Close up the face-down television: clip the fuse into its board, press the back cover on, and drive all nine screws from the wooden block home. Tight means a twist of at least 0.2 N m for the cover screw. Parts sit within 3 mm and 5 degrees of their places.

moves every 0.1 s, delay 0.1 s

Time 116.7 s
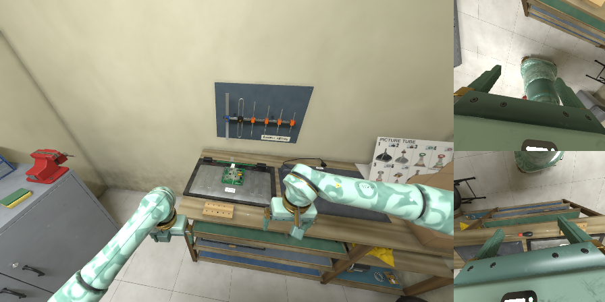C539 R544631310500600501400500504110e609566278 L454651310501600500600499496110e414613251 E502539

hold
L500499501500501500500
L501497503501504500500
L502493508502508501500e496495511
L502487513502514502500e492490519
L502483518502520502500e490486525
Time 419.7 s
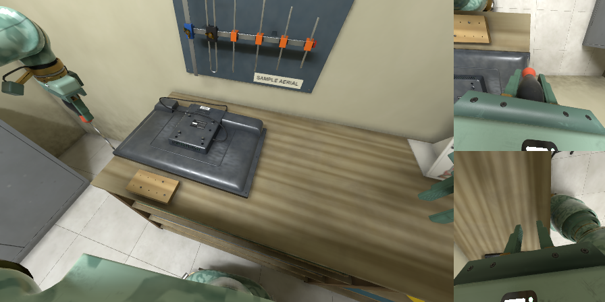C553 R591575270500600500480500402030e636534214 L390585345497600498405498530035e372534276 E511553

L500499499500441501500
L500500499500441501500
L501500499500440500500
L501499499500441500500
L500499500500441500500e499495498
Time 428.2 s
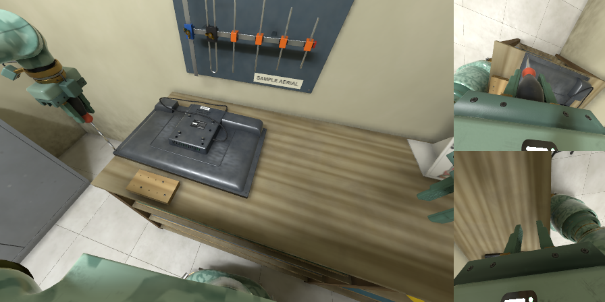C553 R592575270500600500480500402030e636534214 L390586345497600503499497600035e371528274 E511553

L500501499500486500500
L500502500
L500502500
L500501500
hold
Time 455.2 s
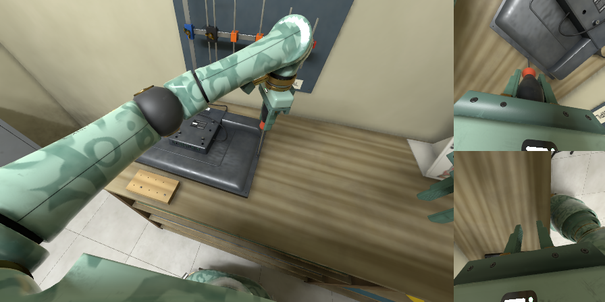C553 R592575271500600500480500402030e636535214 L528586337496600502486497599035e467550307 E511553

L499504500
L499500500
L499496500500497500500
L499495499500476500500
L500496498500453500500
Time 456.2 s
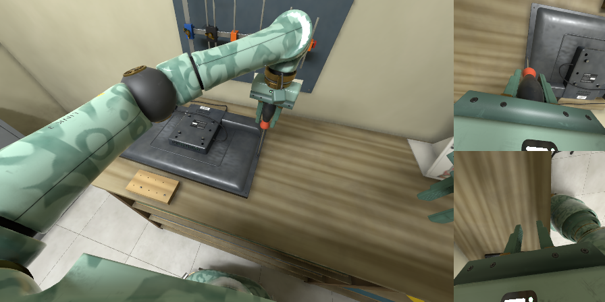C553 R591575270500600500480500402030e635534214 L528585336497600497402497521035e464541309 E511553

L500499499500439499500
L500499499500438500500
L500499499500439500500
L501499500500439500500
L501499500500439500500
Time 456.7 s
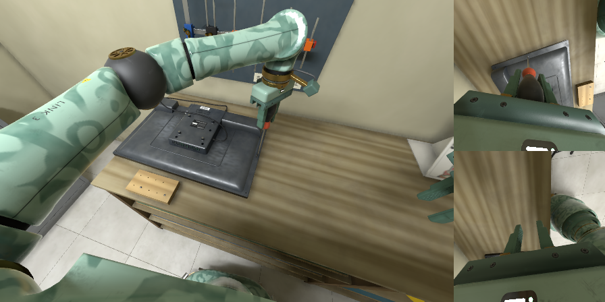C553 R591575270500600500480500402030e635534214 L529585336501600496438498422035e461535310 E511553

L500499500500438500500
L500499500500439500500
L500499500500439500500
L500499500500439500500
L500499500500439500500
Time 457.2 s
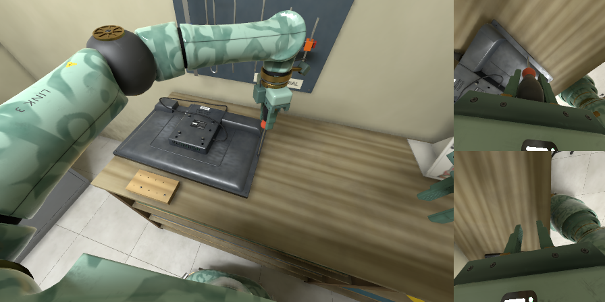C553 R591575270500600500480500402030e635534214 L529585337504600499542498409035e459528311 E511553

L500499500500438500500e503481497
L500499500500439500500
L499498500500439500500
L498498500500439500500
L498499500501438500500e509480493
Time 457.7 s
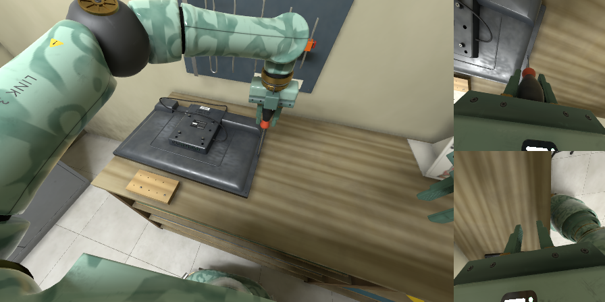C553 R591575270500600500480500402030e635534214 L529585337502600503600498497035e461519309 E511553

L499499500501438500500
L499499499500438500500e508489494
L499499499500440500500
L499500500500443500500
L500499499501463500500
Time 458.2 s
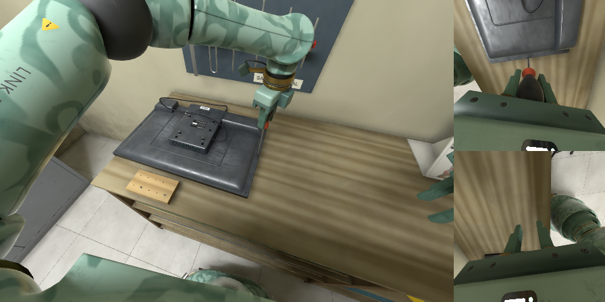C553 R591575270500600500480500402030e636534214 L528586337498600503548498588035e466512305 E511553

L500500499
L499502499500498500500
L499503500
hold
hold
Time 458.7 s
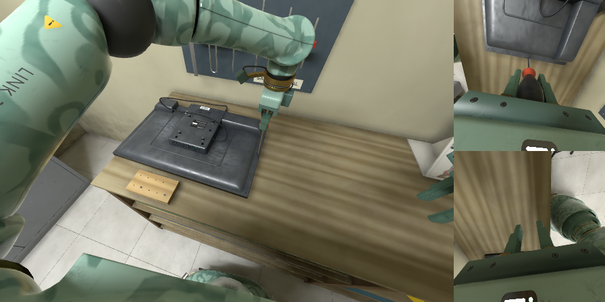C553 R591575270500600500480500402030e635534214 L528586337497600503537498593035e466512305 E511553

L500502499
L500504499500504500500
L500505500500524500500
L500505500500547500500
L500505500499560500500
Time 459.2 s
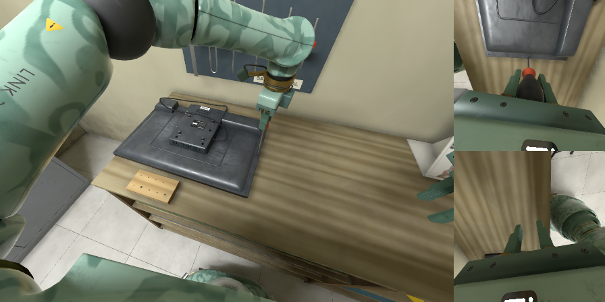C553 R591575271500600500480500402030e635535214 L528586337498600505565498576035e465514306 E511553

L501505500499562500500
L501505500499563500500
L501505500499563500500
L500505500499563500500e493520506
L500505499499563499500e493518505
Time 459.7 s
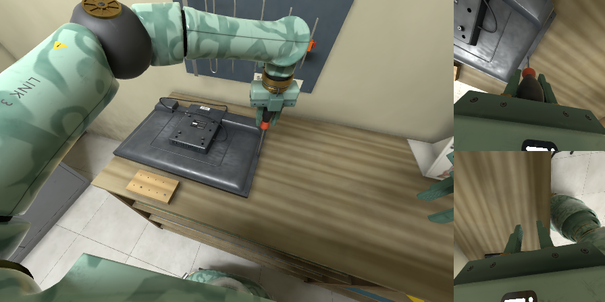C553 R592575271500600500480500402030e636535214 L529586337502600503597499476035e460523310 E511553

L500505499499563499500
L500505499499563500500
L500505499499563500500
L500505499499563500500
L500505499499563499500
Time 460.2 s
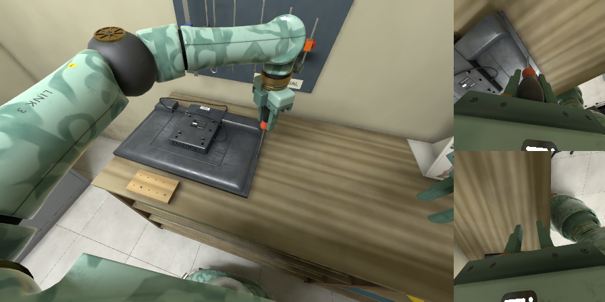C553 R592575271500600500480500402030e636535214 L529586337503600499522499402035e459532311 E511553

L500505499499563499500
L499505499499563499500
L499505499499563499500
L499505499499562500500
L499505499500564500500
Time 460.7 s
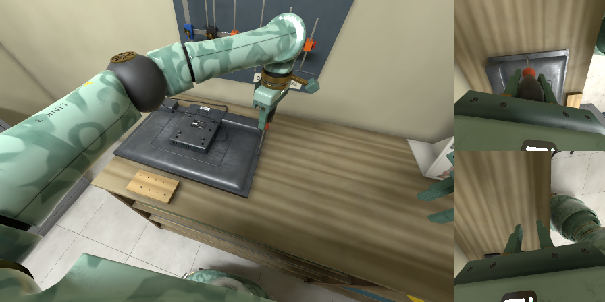C553 R592575271500600500480500402030e636535214 L529586337500600496423498437035e462539310 E511553

L499505499499563500500
L499505500499563500500
L499505500499563500500
L499505500499564500500
L499505500499563500500
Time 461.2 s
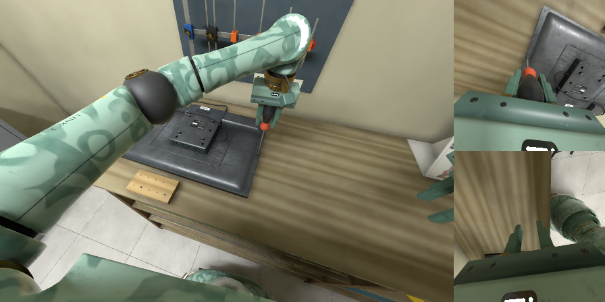C553 R591575271500600500480500402030e636535214 L528586337496600498409497541035e465545309 E511553

L499505501499563500500
L499505501499563500500
L499504501499559500500
L499500500499538500500
L499496500499512500500
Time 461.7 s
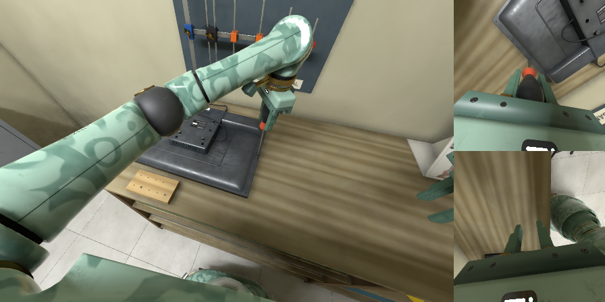C553 R591575270500600500480500402030e635534214 L528586337496600502483497599035e467551307 E511553

L500496499500479499500
L500496499500453500500
L499498499500441500500
L499499499500439500500
L500499499501439500500
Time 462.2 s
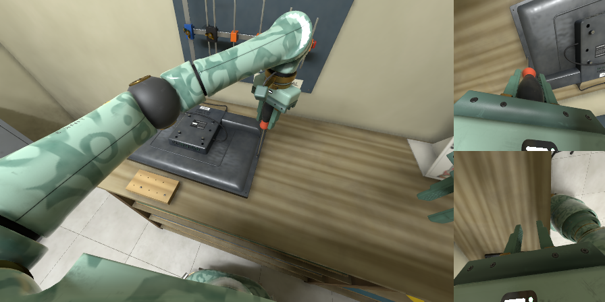C553 R591575270500600500480500402030e635534214 L528586337496600498421498561035e465545308 E511553

L500498499501438500500
L500499499500439500500
L500500499500439500500
L501499499500438500500
L501499499500440500500
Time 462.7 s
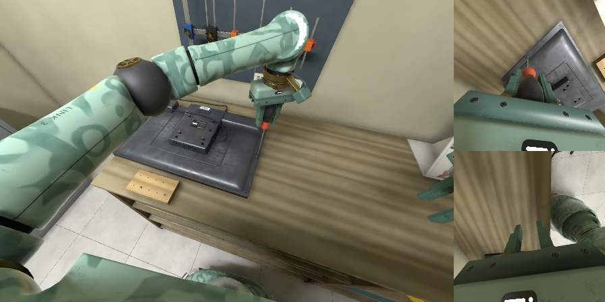C553 R591575270500600500480500402030e635534214 L529586336500600496410498456035e462539310 E511553

L500499500500439500500
L500499500500438500500
L501499500500438500500
L501498500500439500500
L500499500501439500500e496482500
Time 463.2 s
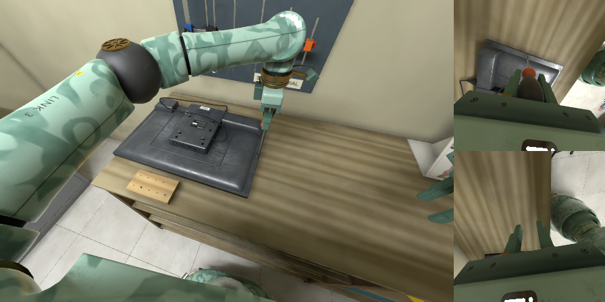C553 R591575270500600500480500402030e635534214 L529585337503600498499498400035e460532311 E511553

L499499500501438500500
L499499500500438500500
L500499500500439499500
L500499500500439499500
L499499500500439500500e505481495
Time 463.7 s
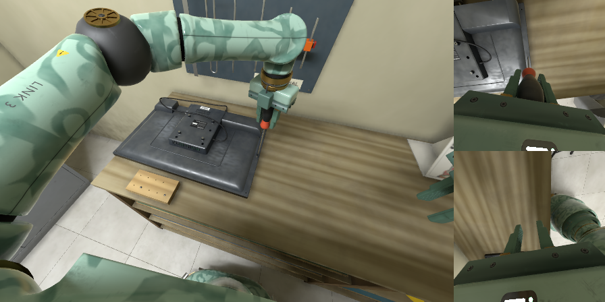C553 R591575270500600500480500402030e635534214 L529586337504600503589498455035e459523310 E511553

L499499500500439500500
L499498500500438500500
L499498499500438500500
L498499500500438500500
L499499500501438500500e508491494
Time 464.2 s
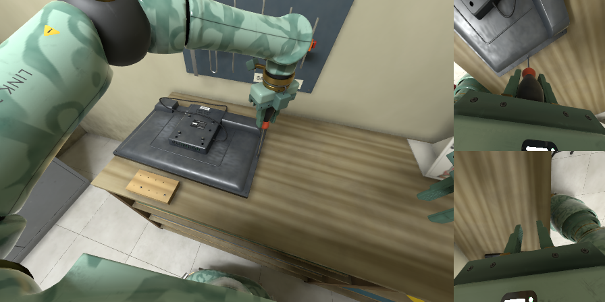C553 R591575270500600500480500402030e636534214 L528586337499600504580498560035e464515306 E511553

L499499499501443500500
L499500498500464500500
L499501500
L500502500
L500502500
